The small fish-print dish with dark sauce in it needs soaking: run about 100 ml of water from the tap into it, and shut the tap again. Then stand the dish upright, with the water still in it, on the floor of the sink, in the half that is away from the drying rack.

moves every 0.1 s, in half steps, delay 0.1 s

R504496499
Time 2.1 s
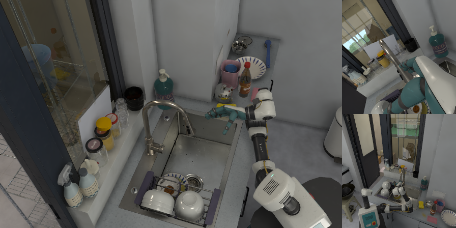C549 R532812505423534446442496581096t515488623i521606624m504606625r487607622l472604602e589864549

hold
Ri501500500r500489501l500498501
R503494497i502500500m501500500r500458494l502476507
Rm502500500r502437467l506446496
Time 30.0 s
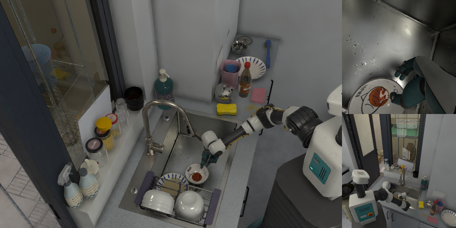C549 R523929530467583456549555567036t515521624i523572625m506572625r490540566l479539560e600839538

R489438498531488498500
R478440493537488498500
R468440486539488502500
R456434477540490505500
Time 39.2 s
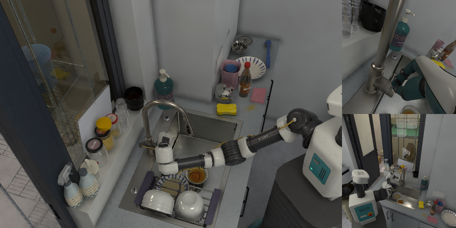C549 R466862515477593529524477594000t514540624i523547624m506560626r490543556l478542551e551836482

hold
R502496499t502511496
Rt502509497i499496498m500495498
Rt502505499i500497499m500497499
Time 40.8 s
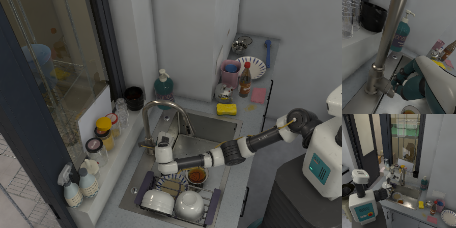C549 R466862516477593529524477594000t515541624i524547624m506560626r490542559l478541554e551836482

hold
hold
hold
Rt501502500i499499500m500499500
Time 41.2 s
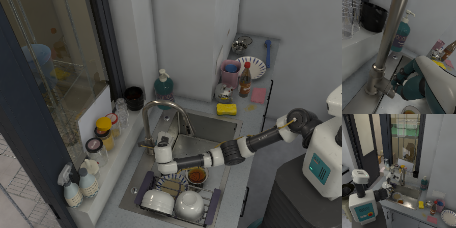C549 R466862516477593529525477594000t514541624i524548624m506560626r490542559l478541554e550835482

Rt500499500i500499500m500500501
Rt500498500i501503500m500502500
Rt500496500i500504500m500504500
Rt500490500i501513500m500510499r500499502l500500501
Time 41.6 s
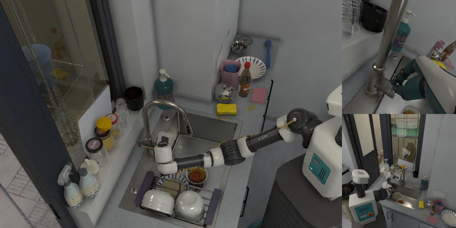C549 R465862516476593529524477594000t514540624i525548625m506561626r490542559l478541554e550835482

Rt501483500i500520500m500514499r500500502l500500502
Rm500508499r500500502
Ri499511500m500502500r500500502l500500502
Rr500500502
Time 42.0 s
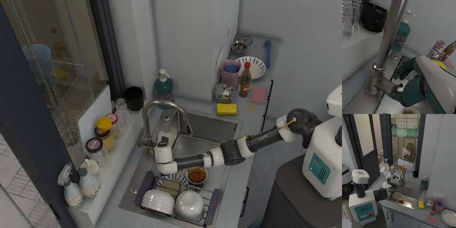C549 R465862516476593529524477594031t515525624i525567625m506573625r490542561l478541555e550835482

Rr500500502l500500502
Rr500500502
Rl501500501
hold
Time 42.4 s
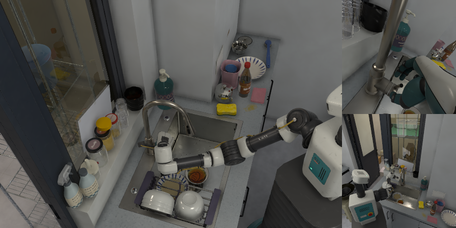C549 R465862516476593529524477594035t515522624i524571625m506572625r490542564l478541558e550835482

Rr500499501l501499501
Ri500501500
Rr500499501
Rl500499501
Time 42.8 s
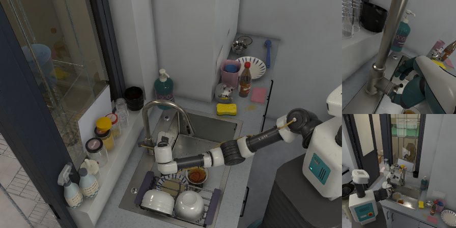C549 R466862516476593529524477594035t515522624i524572625m506572625r490541565l479540559e550835482

hold
R513498500
R531502498
R551516502496504501500
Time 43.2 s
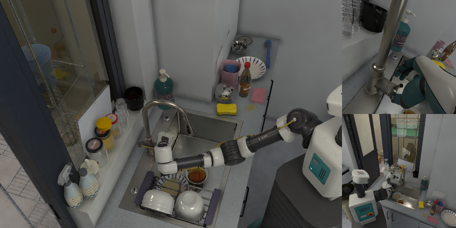C549 R466862516476593529524477594036t515522624i524572625m506572625r490540566l478539560e551836482

R563534506489512506500
R567552515482520508500
R563564518479526512500
R560570522476530510500
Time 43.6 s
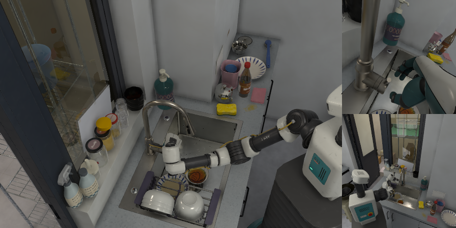C549 R476868517475594525531483594036t515522624i524572625m506572625r490540566l478539560e559843488

R556570523475532508500
R551572525477534506500
R543572527478534503500
R532578531477534500500
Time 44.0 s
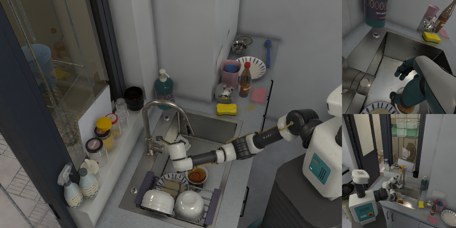C549 R486882521473595516550500587036t515522624i524572625m506572625r490540566l478539560e566847497

R517582538475534496500
R515590544473530495500
R521594548469522496500
R543594546468510498500
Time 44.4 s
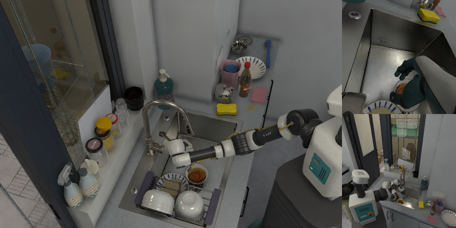C549 R490898527477597506567511573036t515522624i524572625m506572625r490540566l478539560e565845501

R565582543467500503500
R586568530470490506500
R592552517471482508500
R591540501474480509500
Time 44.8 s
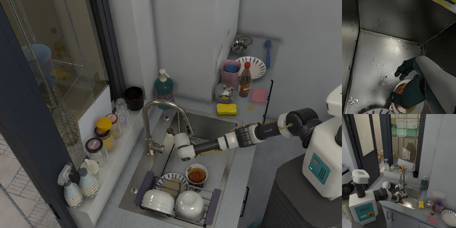C549 R500915535477596487569526567036t515522624i524572625m506572625r490540566l478539560e573846514

R583530491474482511500
R571522484477486512500
R557516482481490513500
R544510485485494511500
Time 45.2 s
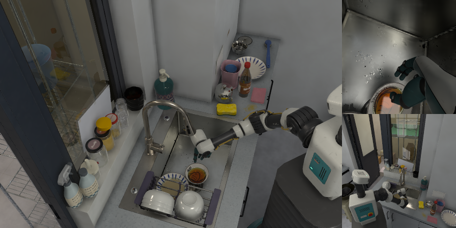C549 R516922534473591469559541569036t515522624i524572625m506572625r490540566l478539560e591842533

R532506487487498511500
R520502491490500508500
hold
R503498497
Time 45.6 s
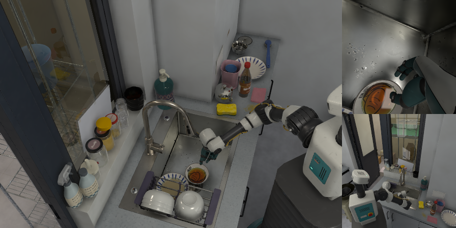C549 R523924531467586460555551566036t515522624i524572625m506572625r490540566l478539560e598836540

hold
hold
hold
hold
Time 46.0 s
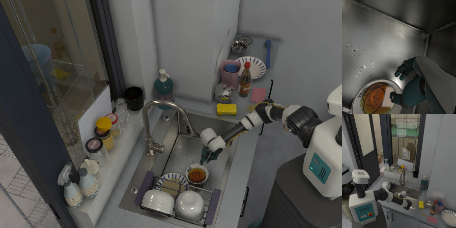C549 R523924531467585460554552566036t515522624i524572625m506572625r490540566l478539560e599835541

R497498499
hold
hold
hold
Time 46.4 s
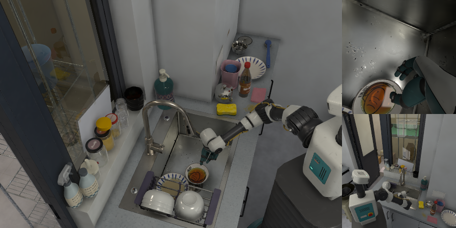C549 R522924531467585460554552566036t515522624i524572625m506572625r490540566l478539560e598836541

R499510496t500504500i500496500m500495500
R497524492
R495530491m500495500
R495528491502500499500t500503501i500496501m500495500
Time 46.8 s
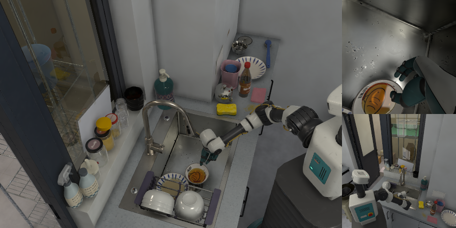C549 R522927531467585460554552566030t515525624i524569625m506568625r490540566l478539560e598838538

R496522495m500495500
R498520494t500504500i500495500m500495500
Rt500506500i499493500m500495500
Rt500506500i499494500m500495500
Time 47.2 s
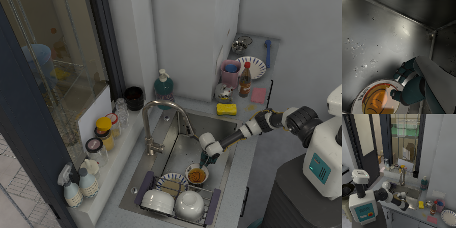C549 R521932530467586460554551566021t515528625i524565626m506562625r490540566l478539560e598843533

Rt500505500i500494500m500495500
Rt500506500i500493500m500495500
Rt500506500i500494500m500497500
Rt500506499i500493499m500500499
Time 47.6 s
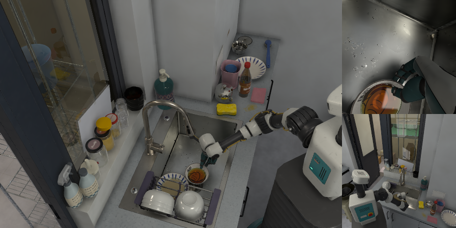C549 R521932529467586460554551566007t515535625i524557626m506557626r490540566l478539560e598844532

Rt500506499
Rt500506498i499496499m500496499
R501498497t501517493i497491496m499490496r500500498l501501498
Rt503527487i496485493m499486493r500500497
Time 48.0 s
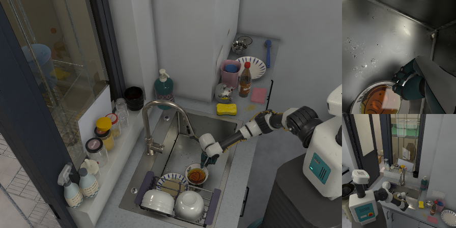C549 R521932529467586460554551566000t515540625i524553626m506555625r490540566l478539560e598844532

Rt504529486i496484493m499487493r500500497l501501497
Rr500500497
Rr500500497l500500498
Rt503529485m497487493r500500497l500500498
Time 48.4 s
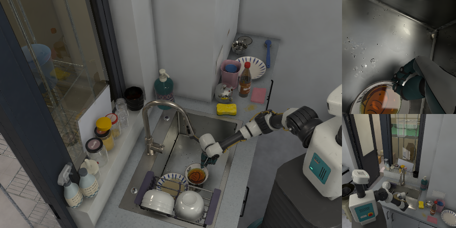C549 R521933529467586460554551566000t516541624i525551625m508553624r490540562l479540556e598844532

Rr500500497l500500498
R500490500
R499482504t504528486i494485493r500501497l500501498
R501472515
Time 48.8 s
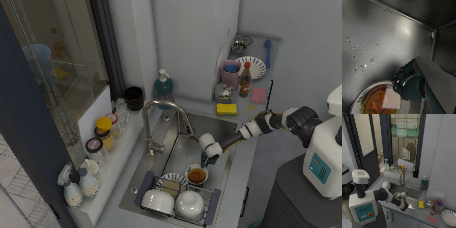C549 R521932529467586460555551566000t515541624i525552626m506553624r490540559l479540554e598844532

R498464526
R499464540i498484492r500501499l500501498
R498468556
R500480563
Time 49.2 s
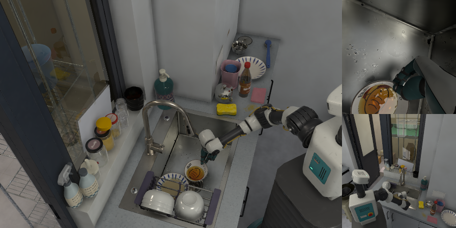C549 R521927534467586461555551566000t515541624i521552626m506553624r490541557l478541552e597838538

R499490566r499502499
R499500559
R499510553
R501518540
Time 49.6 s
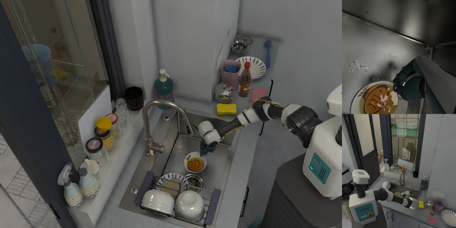C549 R521926546467586461555551566000t515541624i521552625m506553624r490543556l478542551e595832542

R501524527
R501522516500500500500
R501518508
R501512502
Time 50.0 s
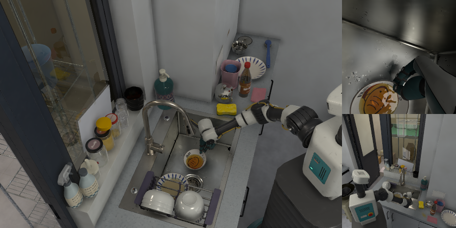C549 R521931552468586460554551566000t515541624i521552625m506552624r489543556l478542551e593836539

hold
hold
hold
hold
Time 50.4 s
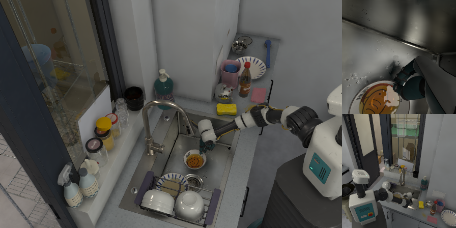C549 R520933553468586460555551566000t515541624i521552625m506552624r489543556l478542551e592837537

hold
hold
Rt503524488i499485493m499489494
Rt501511496i500494498m500495498
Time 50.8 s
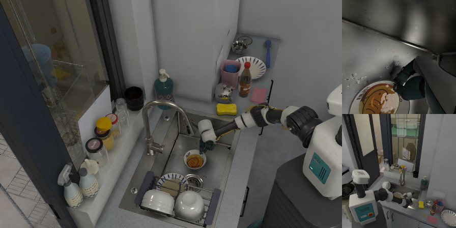C549 R521933553468586460555551566000t515541624i521552625m506552624r489543556l478542551e592837537

Rt500499500i499501500m501501500
Rt500497500i499503500m501503500
R501496497t500496500i500505500m500505500
Rt500486500i500518501m500513500r500498504l500499503
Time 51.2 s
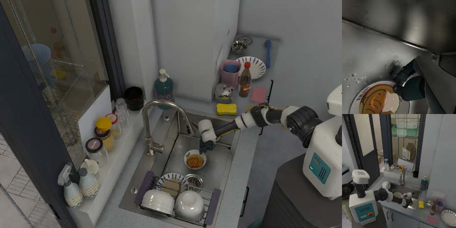C549 R521933553468586460555551566001t514539624i521554626m506554625r489543556l478542551e592837537

Rt501484501i500516500m500520500r500499503
Rt501487500i501513499m500515500r500498507l501498506
Ri502504499m500506500r500500504l501499503
Rr500500503l500500503
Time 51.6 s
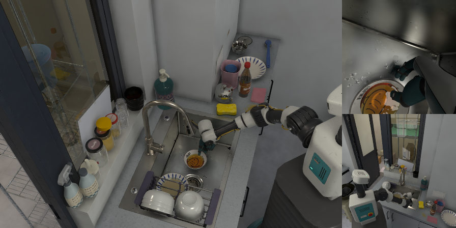C549 R521933553468586460555551566034t515523625i521571626m506573625r490542560l478540554e592837537

Rr500500502l500500502
hold
Rr500500502
Rl501500501
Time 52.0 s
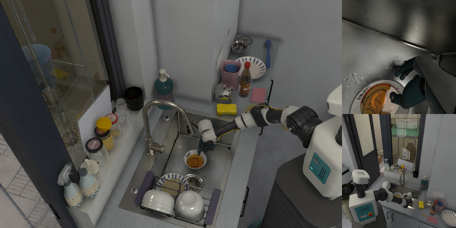C549 R521933553468586460555551566037t515521624i523573625m506573625r490541564l478540558e592837537

Rr500499501
R503480501502500499500
R504458501506498500500r500499501l500499501
R502430493517494501500
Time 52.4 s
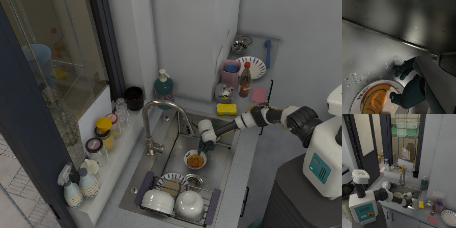C549 R521932553468586460555551566037t515521624i523573625m506573625r490541565l479540559e592837538

R497412480528492501500
R491406467535490503500
R489410462539488503500
R486422460539488502500
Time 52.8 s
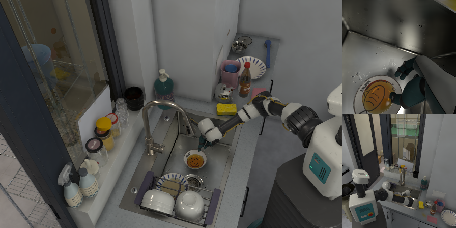C549 R520918551468591473551541576037t515521624i523573625m506573625r490540566l478539560e595826547

R488430464537488502500
R487442468530490502500
R489452474526492502500
R492468482517496501500
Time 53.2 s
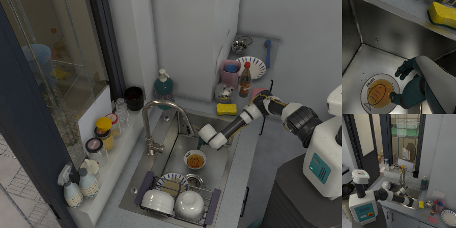C549 R518905545468595492544522587037t515521624i523573625m506573625r490540566l478539560e596827546

hold
R501494496503500501500
hold
hold
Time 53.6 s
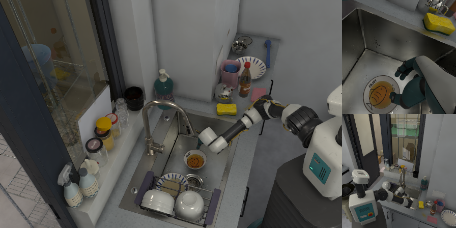C549 R517901543468595499543516589037t515521624i523573625m506573625r490540566l478539560e596831544

hold
hold
hold
hold
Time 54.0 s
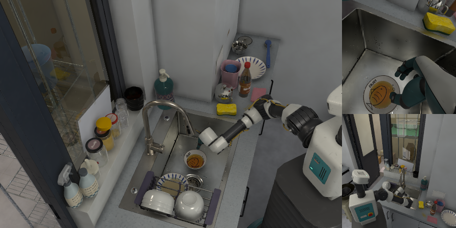C549 R517901543468595499543516589037t515521624i523573625m506573625r490540566l478539560e597831544

hold
hold
hold
hold
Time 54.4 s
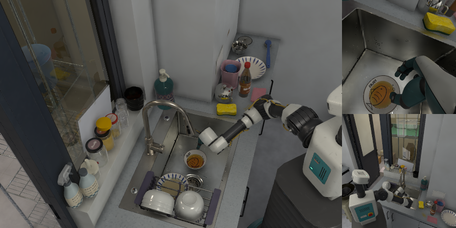C549 R517901543468595499543516589037t515521624i523573625m506573625r490540566l478539560e597831544

hold
hold
hold
hold
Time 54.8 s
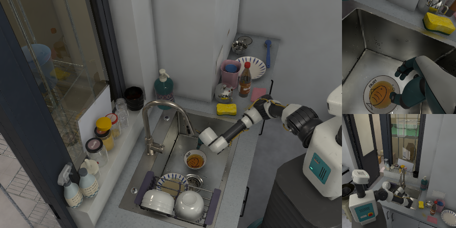C549 R517901543468595499543516589037t515521624i523573625m506573625r490540566l478539560e597831544

hold
hold
hold
hold
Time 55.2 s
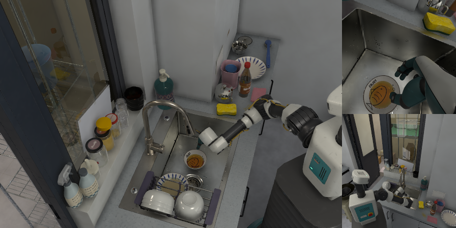C549 R517901543468595499543516589037t515521624i523573625m506573625r490540566l478539560e597831544

done
